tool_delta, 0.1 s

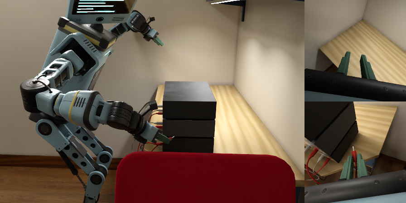R 40 433 877, 69 60 41, 52 -1 -85, 11. L 47 203 1768, 65 66 37, 49 0 -87, 26. Base. Camera 551, 0 32 95, 100 1 0

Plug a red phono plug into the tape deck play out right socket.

R493471479488491509489 L500500500 B500500500
